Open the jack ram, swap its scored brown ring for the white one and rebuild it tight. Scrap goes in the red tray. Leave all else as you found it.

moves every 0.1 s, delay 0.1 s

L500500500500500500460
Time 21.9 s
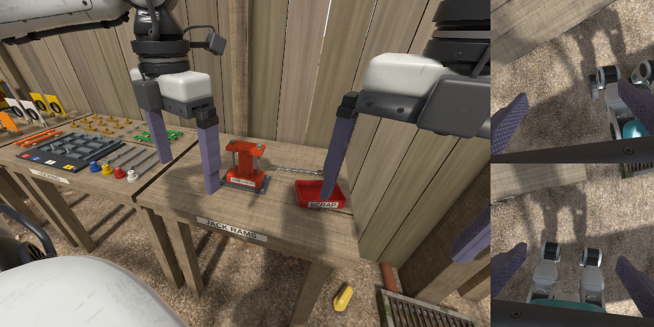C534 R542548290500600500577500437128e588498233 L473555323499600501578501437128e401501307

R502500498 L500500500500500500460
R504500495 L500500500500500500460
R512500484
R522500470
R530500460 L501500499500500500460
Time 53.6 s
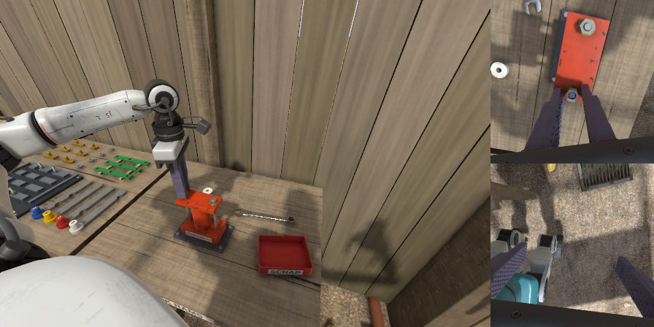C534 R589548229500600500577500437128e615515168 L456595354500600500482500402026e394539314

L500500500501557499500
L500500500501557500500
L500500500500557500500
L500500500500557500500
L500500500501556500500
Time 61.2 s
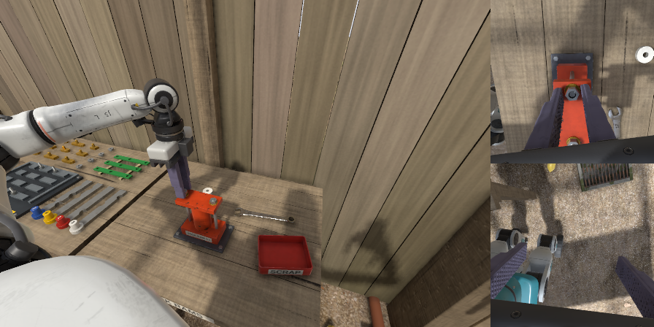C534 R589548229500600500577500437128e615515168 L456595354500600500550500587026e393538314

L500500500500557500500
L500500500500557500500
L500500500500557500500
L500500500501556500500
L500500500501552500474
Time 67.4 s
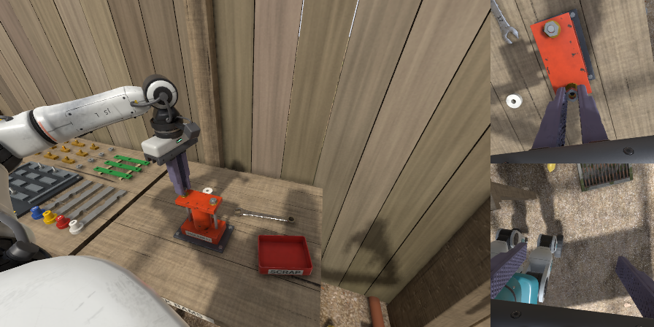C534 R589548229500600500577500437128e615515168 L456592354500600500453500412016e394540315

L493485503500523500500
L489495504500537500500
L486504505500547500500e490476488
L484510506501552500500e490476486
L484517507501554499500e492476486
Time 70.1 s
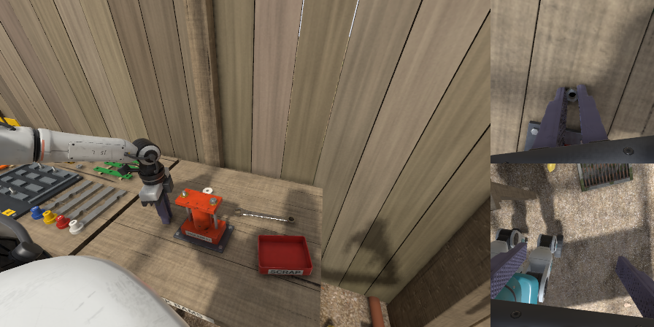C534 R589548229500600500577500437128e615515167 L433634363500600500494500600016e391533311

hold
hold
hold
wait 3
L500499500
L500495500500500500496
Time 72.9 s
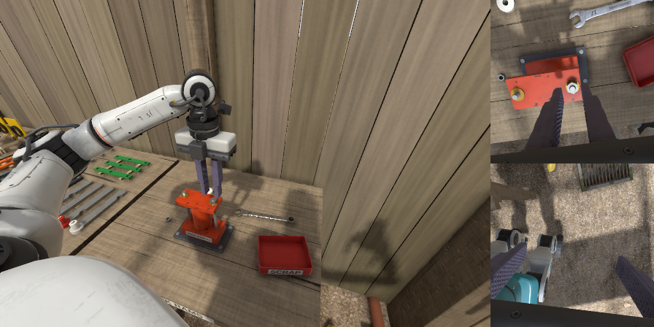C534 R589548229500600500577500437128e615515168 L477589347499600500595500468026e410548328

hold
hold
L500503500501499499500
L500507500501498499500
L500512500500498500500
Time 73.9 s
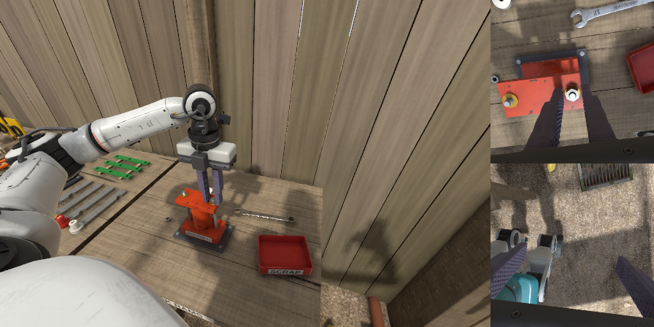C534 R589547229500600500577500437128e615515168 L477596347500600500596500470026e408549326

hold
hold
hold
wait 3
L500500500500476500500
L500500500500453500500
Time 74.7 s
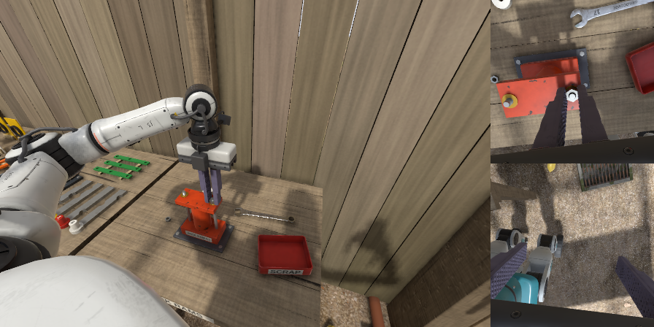C534 R589547229500600500577500437128e615515168 L477596347500600500599500485016e408549326

L500500500500446500500
L500500500500446500500
L500500500500446500500
L500500500500446500500
L500500500499446500500
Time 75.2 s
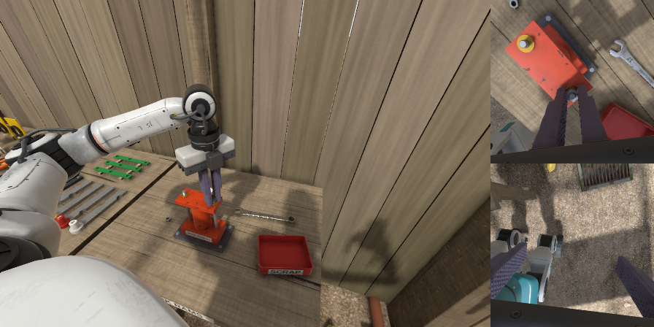C534 R589547229500600500577500437128e615515168 L477596347500600500563499578016e408550326

L500500500499445500500
L500500500500445500500
L500500500500446500500
L500500500499446500500
L500500500499445500500
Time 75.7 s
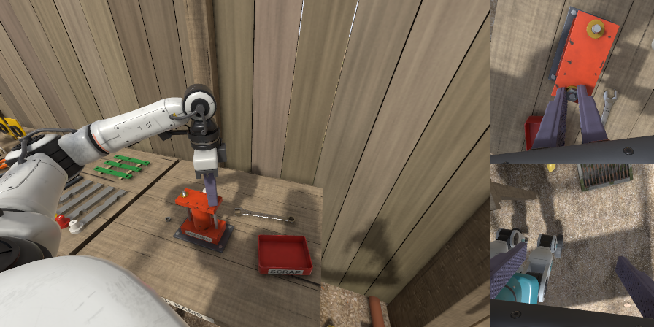C534 R589547229500600500577500437128e615515168 L477596347501600500464500593016e408550326

L500500500500445501500
L500500500500446501500
L500500501500446500500
L500500501500445500500e500498500
L500500501500445500500
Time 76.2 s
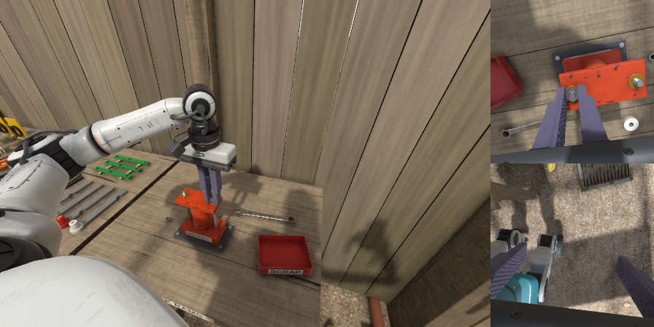C534 R589548229500600500577500437128e615515168 L477596347500600500401500516016e409550326

L500500501500446500500
L500500501499446500500
L500500501499445500500
L500500501500445500500
L500500501500446501500
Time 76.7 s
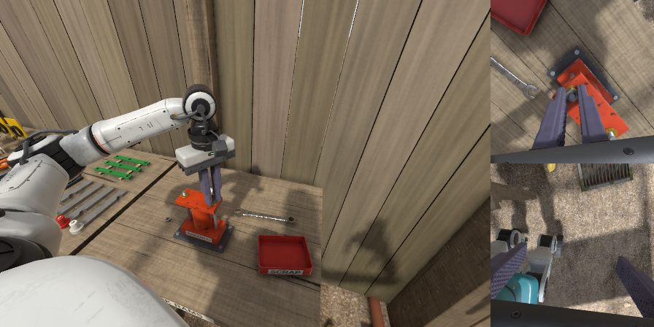C534 R589548229500600500577500437128e615515168 L478596347501600500437500422016e409551326

L499500500500446501500
L499500500500449500510
L499500500500469500500
L500500500500489500500
hold
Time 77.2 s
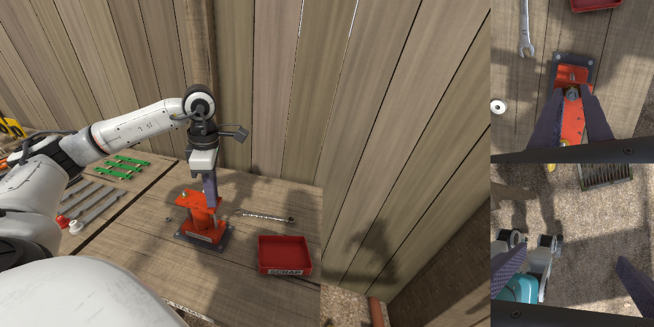C534 R589548229500600500577500437128e615515168 L477596347500600500502500400026e408551326

L500500500500505500500
L500500500500525500500
L500500500500546500500
L500500500500555500500e499497500
L500500500500556500500
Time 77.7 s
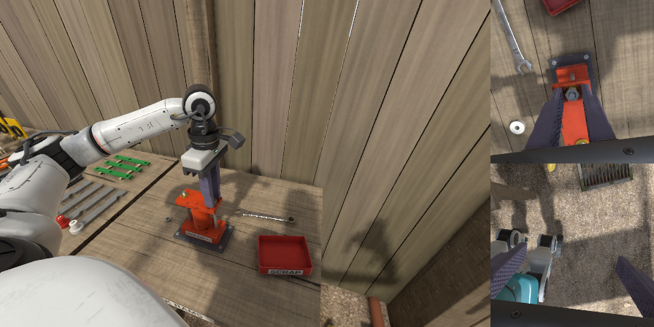C534 R589548229500600500577500437128e615515168 L477596347500600500446500416026e409550326

L500500500501557500500
L500500500501557500500
L500500500500557500500
L500500500500557500500
L500500500500556499500
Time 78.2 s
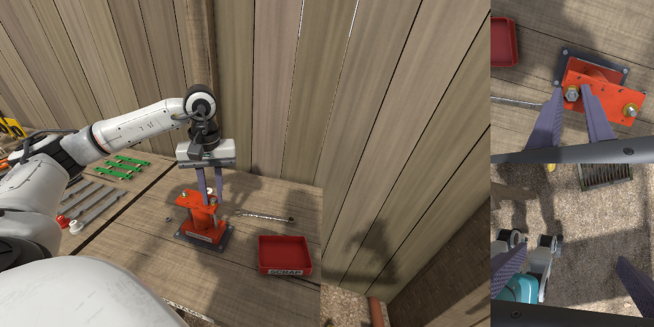C534 R589548229500600500577500437128e615515168 L477596347500600500402500519026e409550326

L500499500500556499500
L500500500500557500500
L500500500500557500500
L500500500500557500500
L500500500501557500500
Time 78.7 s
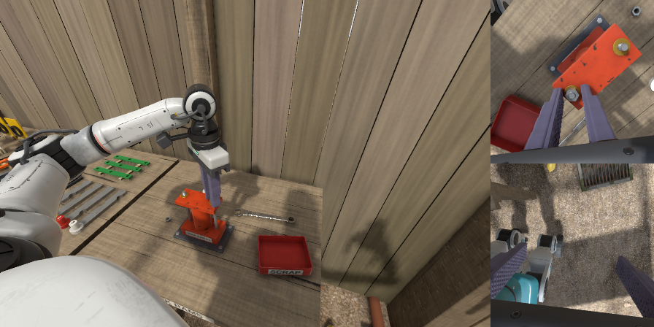C534 R589548229500600500577500437128e615515167 L477596347500600500462500592026e409551326

L500500500501556499500
L500500500500556499500
L500500500500557500500
L500500500500557500500e499497500
L500500500500557500500
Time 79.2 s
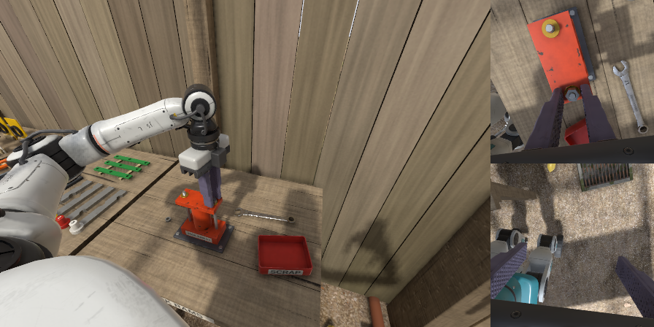C534 R589548229500600500577500437128e615515167 L477596347501600500564500577026e408550326

L500500500500557500500
L500500500500557500500
L500500500501556500500
L500500500501556500500
L500500500500553500474
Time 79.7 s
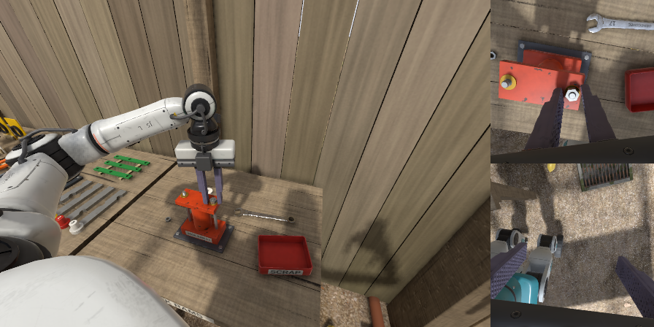C534 R589548229500600500577500437128e615515168 L477596347500600500598500479026e408550326

L500500500500533500500
L500500500500511500500
hold
hold
hold
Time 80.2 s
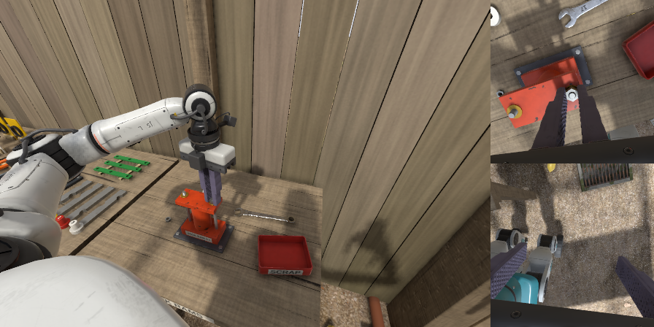C534 R589548229500600500577500437128e615515168 L477596347500600500587500451016e408550326

L500500500500496500500
L500500500500476500500
L500500500500454500500
L500500500500445500500
L500500500500444500500
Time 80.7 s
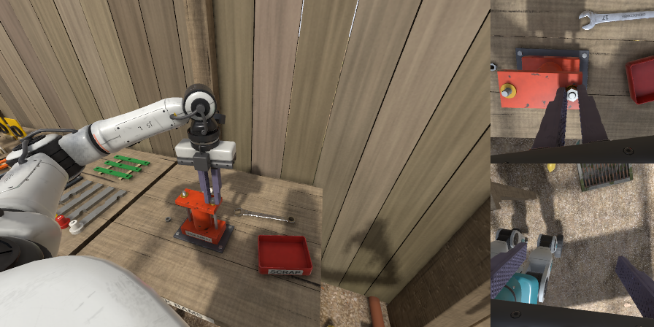C534 R589548229500600500577500437128e615515168 L477596347500600500600500507016e408550326

L500500500499443500500
L500500500499443500500
L500500500500443500500
L500500500500443501500e501497501
L500500500499444500500
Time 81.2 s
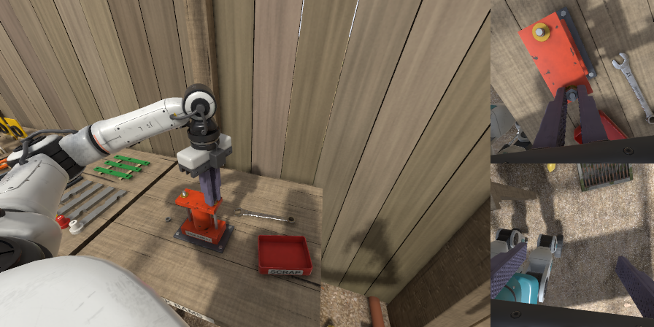C534 R589548229500600500577500437128e615515168 L477596347500600500539500592016e409550326

L500500500500444500500
L500500500500443500500
L500500500500443500500
L500500500499443500500
L500500500499443500500
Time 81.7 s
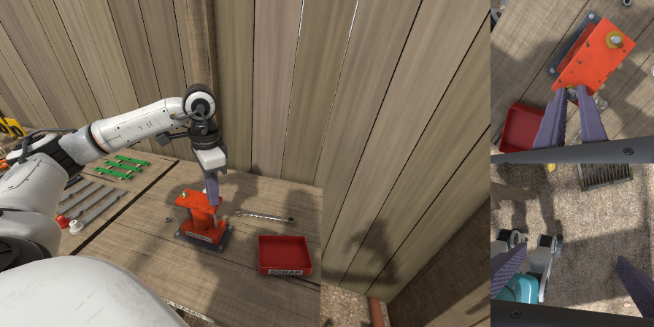C534 R589548229500600500577500437128e615515168 L477596347500600500437500577016e408550326

L500500500500443500500
L500500500500444500500
L500500500499444500500
L500500500499443500500
L500500500500443500500
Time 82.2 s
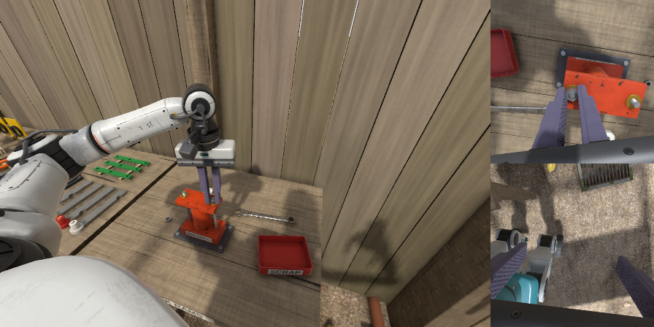C534 R589548229500600500577500437128e615515168 L477596347501600500402501480016e408550326

L500500500500443501500
L500500500499443501500
L500500500499443500500
L500500500500443500500
L500500500500448500510
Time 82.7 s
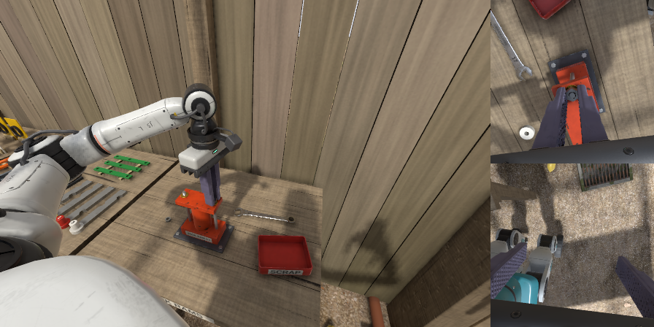C534 R589548229500600500577500437128e615515168 L477596347500600500473500404016e409551326

L500500500500468500500e499497500
L500500500500489500500
hold
hold
hold
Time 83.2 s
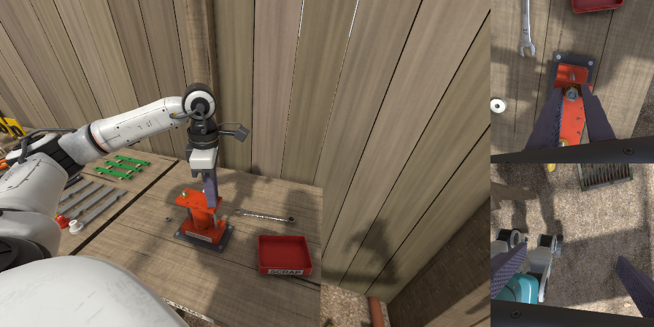C534 R589548229500600500577500437128e615515168 L477596347500600500502500400026e408550326

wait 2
L500500500500524500500
L500501500499548500500
L500501500500556500500
L500500500500557500500
L500499500500557500500
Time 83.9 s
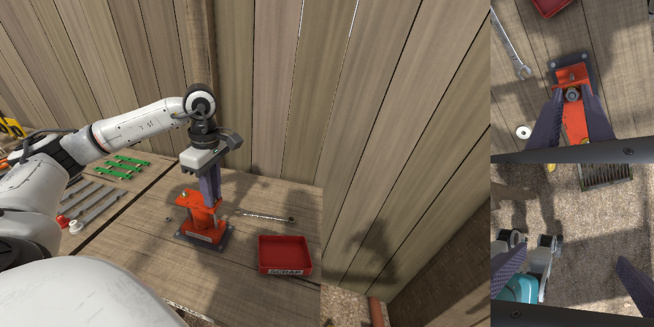C534 R589548229500600500577500437128e615515168 L477596347500600500438500422026e409550326

L500500500500557499500
L500500500501557499500
L500500500501556500500
L500500501500556500500
L500500500500557499500
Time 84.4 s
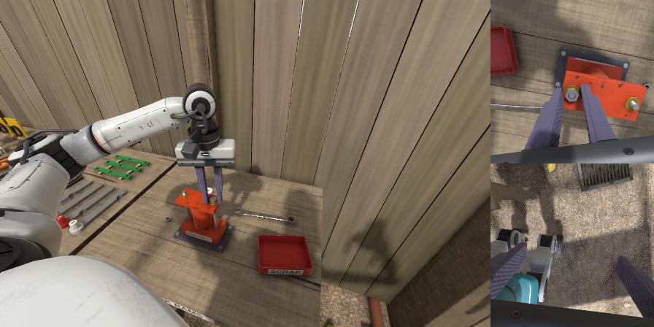C534 R589548229500600500577500437128e615515168 L477596347500600500402500519026e409551326

L500500500500557499500
L500500500500557500500
L500500500500557500500
L500500500500556499500e498497499
L500500500500556499500
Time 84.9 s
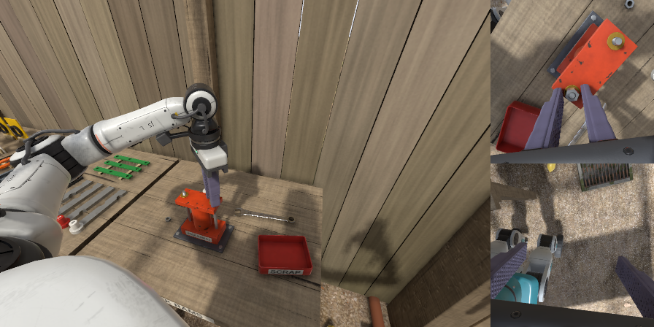C534 R589548229500600500577500437128e615515167 L477596347500600500472500596026e409550326

L500500500500557500500
L500500500500557500500
L500500500500557499500
L500500500500557499500
L500500500500556500500
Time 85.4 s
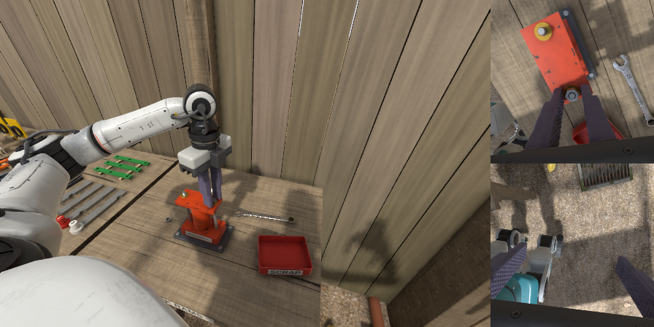C534 R589548229500600500577500437128e615515167 L477596347500600500572500569026e409551326

L500500500500556500500
L500500500500557500500
L500500500500557500500
L500500500500553499474
L500500500500532499500
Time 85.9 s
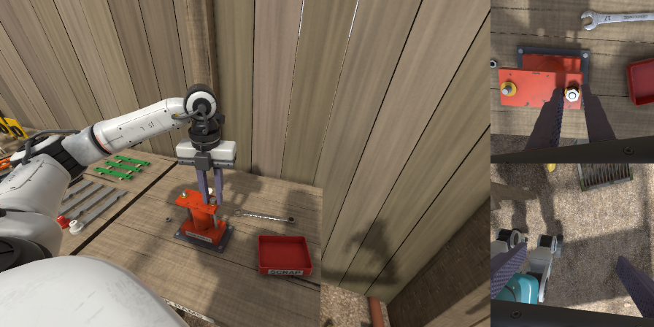C534 R589548229500600500577500437128e615515167 L477596347500600499595500469026e409551326

L500500500500511500500
hold
L500500500500496500500
L500500500501475500500
L500500500500454501500e498496500
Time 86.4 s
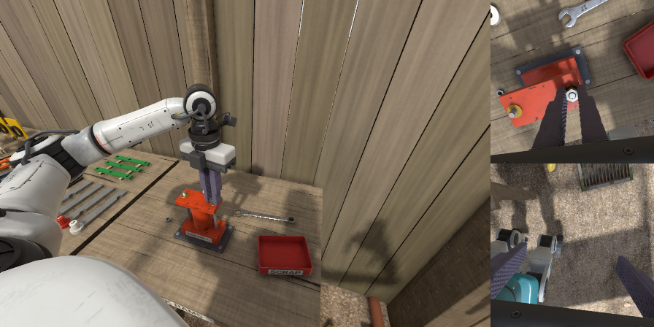C534 R589548229500600500577500437128e615515167 L477596347500600500591500458016e409551326

L500500500500445501500
L500500500500443500500
L500500500500443500500
L500500500500444501500
L500500500500444500500
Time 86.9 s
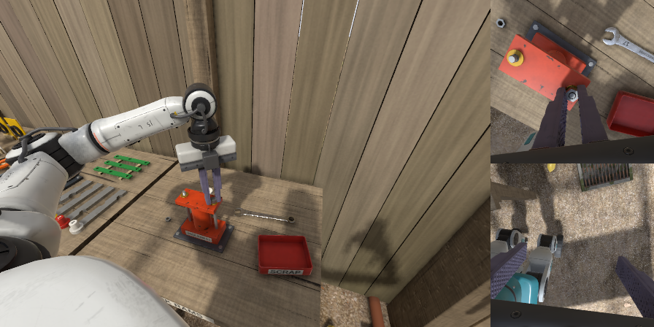C534 R589548229500600500577500437128e615515168 L477596347500600500581500558016e409550326

L500500500500443500500
L500500500500443500500
L500500500500443500500
L500500500499443501500
L500500500499443500500
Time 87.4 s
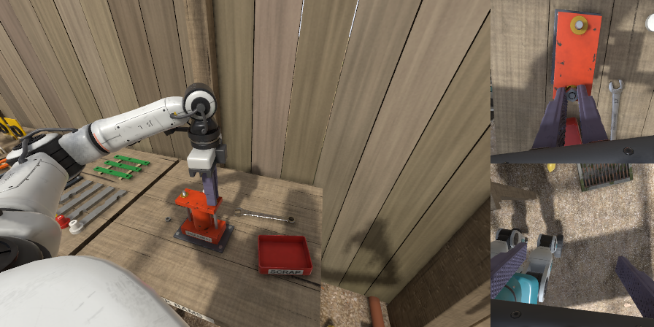C534 R589548229500600500577500437128e615515168 L477596347500600500486500599016e409550326

L500500500500444500500
L500500500500444501500
L500500500500443501500
L500500500500443500500
L500500500500443500500
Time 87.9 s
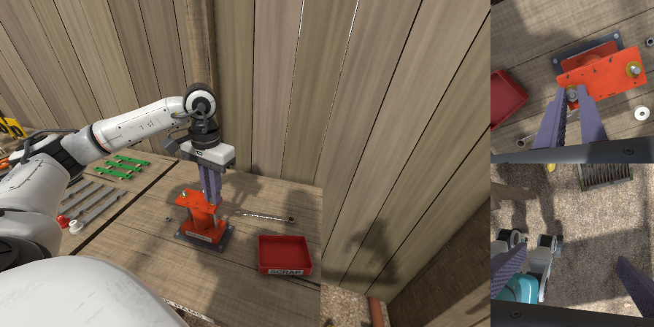C534 R589548229500600500577500437128e615515168 L477596347500600500406500533016e409550326

L500500500500443501500
L500500500500443501500
L500500500500443501500
L500500500499444501500e501497501
L500500500499444501500
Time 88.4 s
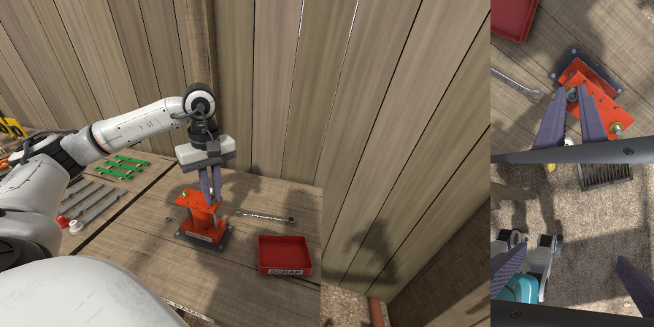C534 R589548229500600500577500437128e615515168 L477596347500600500427500432016e409550326

L500500500500443501500
L500500500500447501510
L500500500499467500500
hold
hold
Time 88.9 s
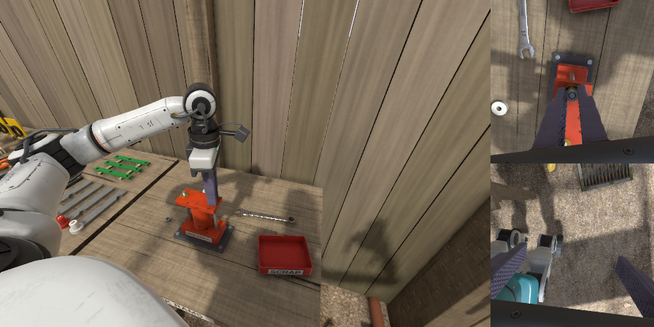C534 R589548229500600500577500437128e615515168 L477596347500600500502500400020e409550326

hold
hold
L500500500500504500500
L500500500501524500500
L500500500501546500500
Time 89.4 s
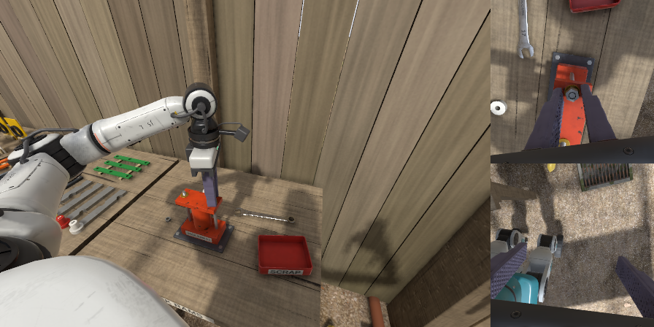C534 R589548229500600500577500437128e615515168 L478596347500600500486500401026e409550326

L500500500500555500500
L500500500500556500500
L500500500500557499500
L499500500500557499500
L499500500500556500500
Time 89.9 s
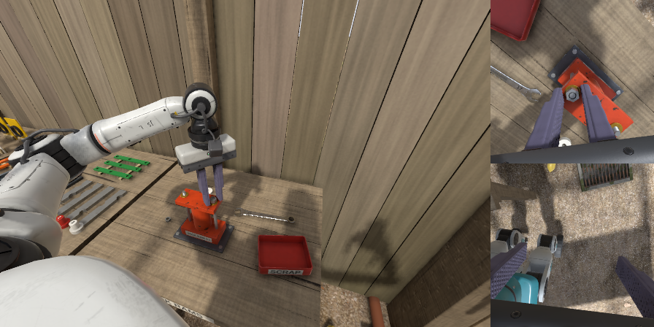C534 R589548229500600500577500437128e615515168 L477596347500600500406500466026e409550326

L500500500500557500500
L501500500500557500500
L500500500500556499500
L500500500500557499500
L500500500500557499500
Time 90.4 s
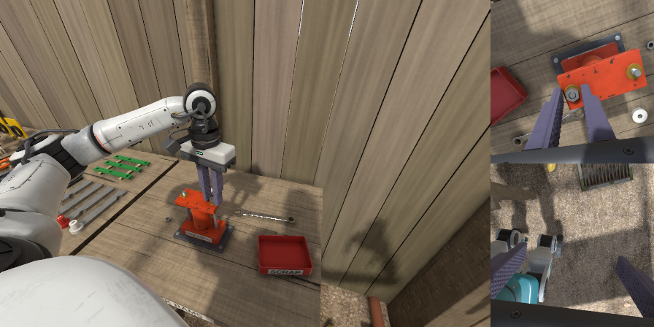C534 R589548229500600500577500437128e615515168 L477596347500600500426500568026e409551326

L500500500500557500500
L500500500501556500500
L500500500500556499500e497496499
L500500500500557499500
L500500501500557500500
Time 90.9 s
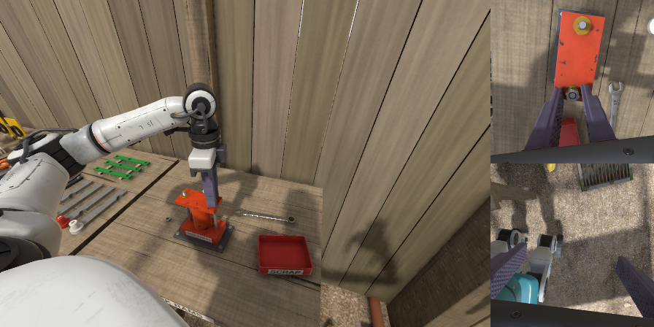C534 R589548229500600500577500437128e615515168 L477595347500600500526500597026e409550326

L500500500500557500500
L500500500500557500500
L500500500500556500500
L500500500500556499500
L500500500500557499500
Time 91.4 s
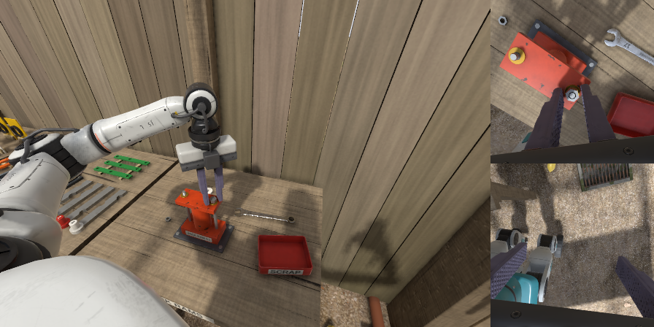C534 R589548229500600500577500437128e615515168 L477596347500600500598500522026e409550326

L500500500500557500500
L500500500500553500474
L500500500500532500500
L500500500500511500500
hold
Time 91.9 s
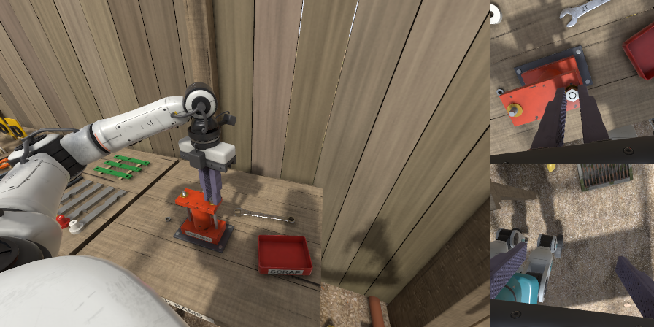C534 R589548229500600500577500437128e615515168 L477595347500600500587500451016e409550326

hold
hold
L500500500500475500500
L500500500500451500500
L500500500500444501500
L500500500500444501500
